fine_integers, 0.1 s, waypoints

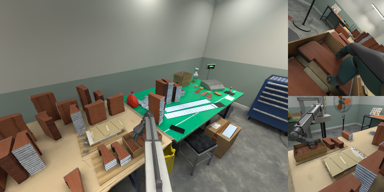R 579 -366 72, 4 21 -98, -1 98 21, 59, tips 15 10 122, 24 85 123, 7 84 123, -8 28 64, -17 31 56. Base. Camera 19 105 904, 63 -62 -48, -70 -71 0
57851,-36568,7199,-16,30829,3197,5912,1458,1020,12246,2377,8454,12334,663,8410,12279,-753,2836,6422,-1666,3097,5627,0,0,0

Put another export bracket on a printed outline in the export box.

57868,-36522,3784,-24,30830,3162,4470,1555,4216,11448,2266,7250,12337,571,6340,11826,-772,2843,6309,-1605,3096,5688,-4,-51,0
